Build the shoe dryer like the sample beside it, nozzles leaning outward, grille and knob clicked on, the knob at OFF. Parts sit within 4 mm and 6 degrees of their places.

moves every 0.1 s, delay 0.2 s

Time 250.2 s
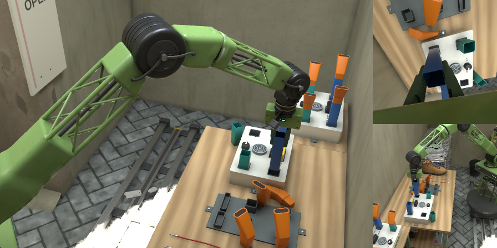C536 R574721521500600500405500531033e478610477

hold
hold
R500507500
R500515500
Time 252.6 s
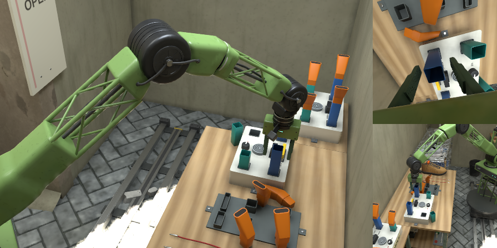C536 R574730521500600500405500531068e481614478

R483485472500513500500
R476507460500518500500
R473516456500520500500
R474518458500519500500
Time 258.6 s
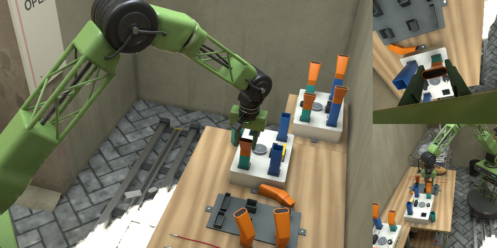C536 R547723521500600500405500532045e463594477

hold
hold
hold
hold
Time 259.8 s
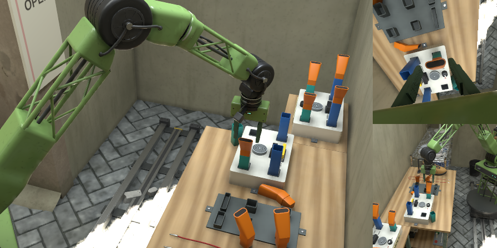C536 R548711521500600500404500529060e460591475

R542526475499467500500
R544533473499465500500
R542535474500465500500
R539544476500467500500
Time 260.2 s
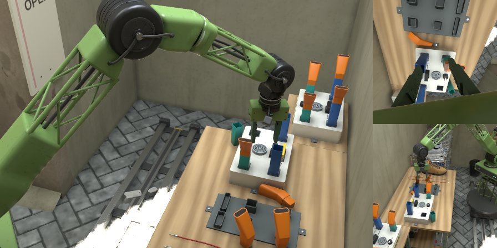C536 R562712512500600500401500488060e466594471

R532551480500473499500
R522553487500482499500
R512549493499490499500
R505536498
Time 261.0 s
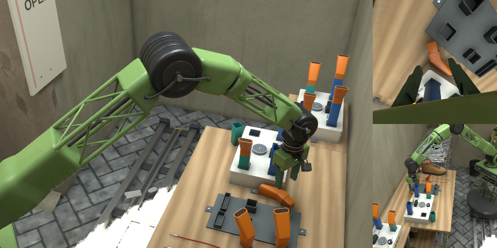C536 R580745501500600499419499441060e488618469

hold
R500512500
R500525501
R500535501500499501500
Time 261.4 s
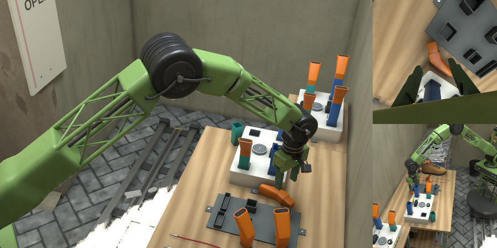C536 R580746501500600499419500442060e489618469

R499535501
R500528501
R500519501
R500508500
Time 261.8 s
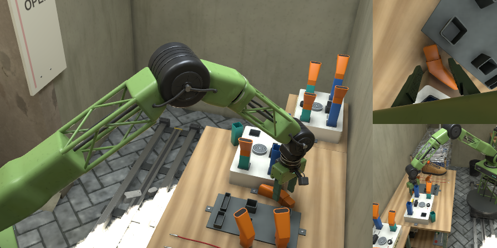C536 R579760502499600499419499441060e493625470

hold
hold
hold
R500500500501500500462
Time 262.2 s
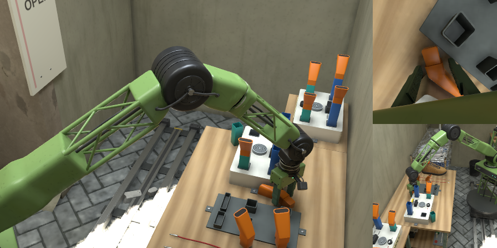C536 R579763502499600499419499441060e495628471

hold
R500500500500500500500
hold
hold
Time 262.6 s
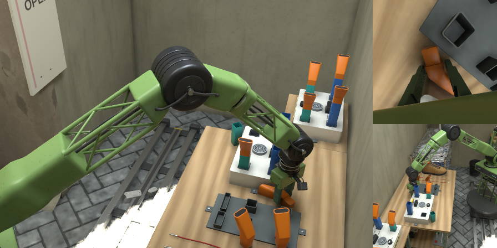C536 R579763502499600500419500441039e495628471

hold
hold
hold
R500492500
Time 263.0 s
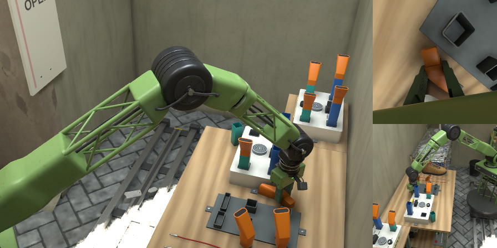C536 R579763502499600500419499441033e495628471

R500478500
R499460500
R500446500
R500438500
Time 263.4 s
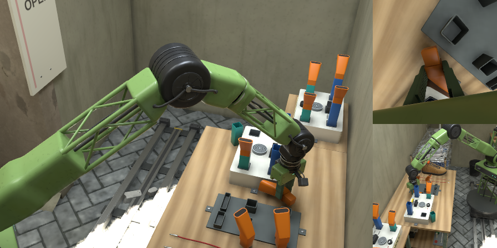C536 R579757502499600500419499441033e493626470

R500437500
R500438500499502500500
R501437500499504498500
R503446502497510495500
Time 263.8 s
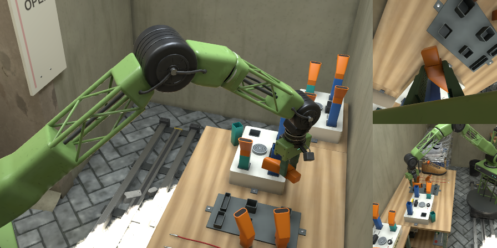C536 R579731502500600500419500441033e485613467

R505462503493519491500
R507479504491525489500
R508487504491527487500
R507491505491528486500
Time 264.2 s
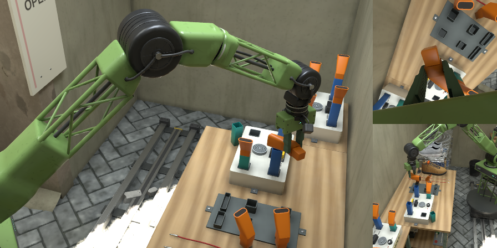C536 R581710503508599492409504459033e477604467

R507493507492527485500
R508492508494526484500
R509490509496525483500
R510488511498525481500
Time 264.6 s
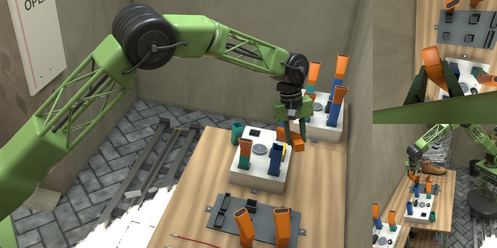C536 R584706505522594474403522497033e473603475

R509486513500524479500
R509485514502522479500
R508484515503520479500
R508485515504518480500
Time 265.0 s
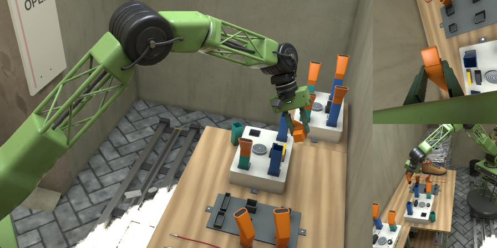C536 R588700510536585462418549530033e471604482

R508485517505515480500
R508485516505513480500
R506484517505512481500
R505484518505510483500
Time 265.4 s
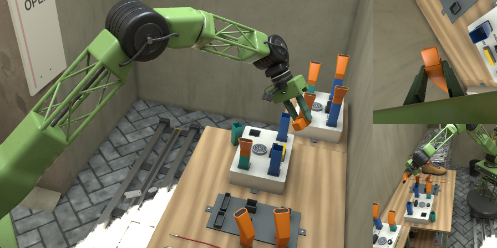C536 R592694517550575456446566552033e468605488

R505484518506509483500
R505484520508508483500
R504484521509507484500
R504484521509506483500
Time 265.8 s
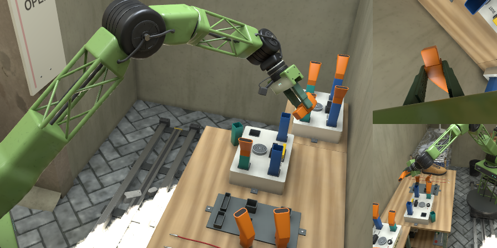C536 R594687525562564454474572565033e465606493

R503483522510505482500
R502481525511505480500
R502479527512504479500
R501478532514503477500
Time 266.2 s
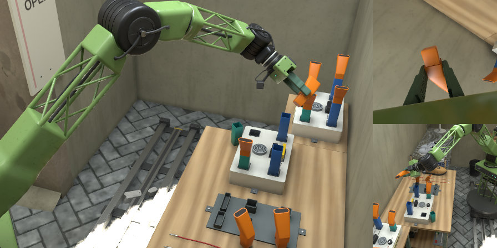C536 R596679535573553457498565576033e462605497

R500475534516503475500
R498474537518502474500
R497476539519501475500
R496485538520500476500
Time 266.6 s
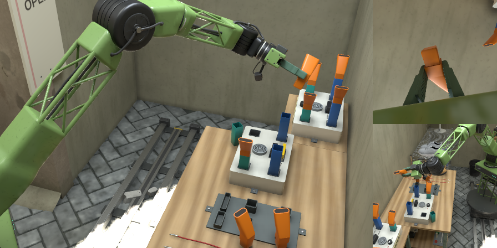C536 R596669548586534462522542588033e458606503

R496497537519500477500
R496522526514500483500
R498547515508500490500
R500561505
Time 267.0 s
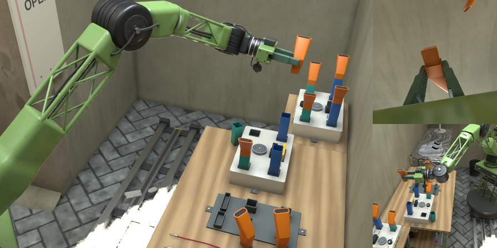C536 R594665565594513468531506595033e456610511

R500563501501501499500
R500559499
R500555499500500500500
R500541499
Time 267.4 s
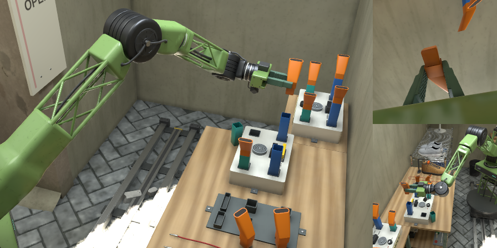C536 R593690567595509469532500595033e461622519

R500524500
R500511500
R500505500
hold
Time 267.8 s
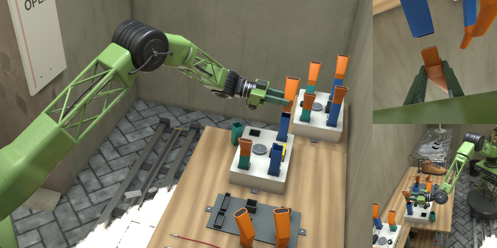C536 R594706567595508469531500595033e465632523

R500501500
hold
hold
R499507500500500499500
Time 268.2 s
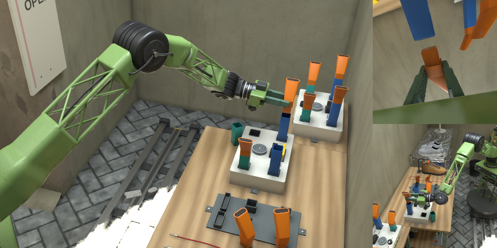C536 R594706567595509469531500595033e466632523

R499513500499501497500
R500515500
R500512500
R500512500
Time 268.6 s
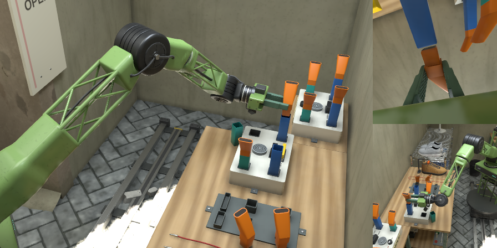C536 R593710567594506468532500595033e466635524

R500517500
R500516500
R500512500
R500506500
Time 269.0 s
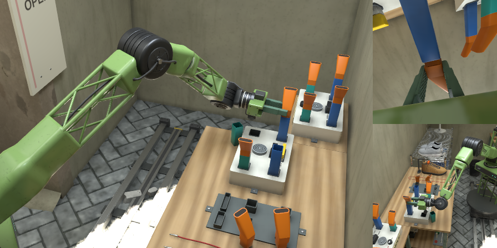C536 R593717567594506468532500595033e468639526

hold
hold
R500503500500500500515
hold
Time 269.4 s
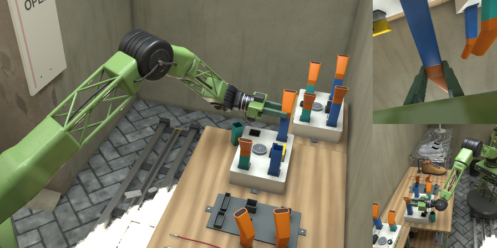C536 R593718567594506468532500595033e469641526

hold
R500500500
hold
hold
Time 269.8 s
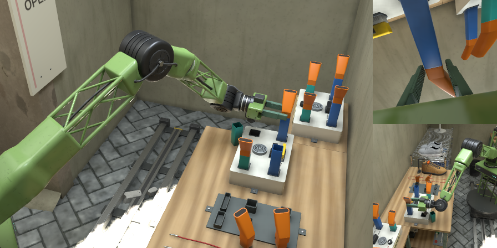C536 R593719567594505468532500595048e469641527

R492500503
R478499508
R468500512502497506500
R465506514505493516500
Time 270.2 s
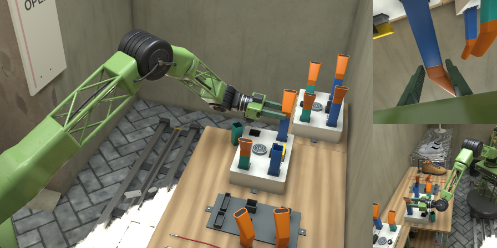C536 R591719568594506468532500595048e468641527

R469511512507489525500
R474516512507486531500
R478514509505487531500
R482512507503489527500
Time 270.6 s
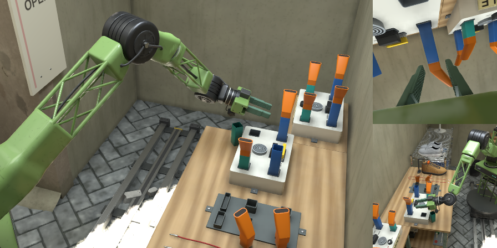C536 R577723573593532481520501598048e459627525

R485511507502490523500
R487508505502491520500
R488506504501492518500
R489507504500493516500
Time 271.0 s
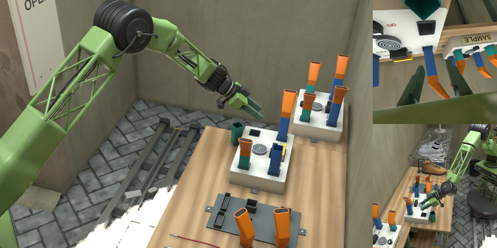C536 R569727576576565496504501600048e456615517

R489506503500494515500
R489505503500494514500
R489505502499493514500
R487506503498493515500
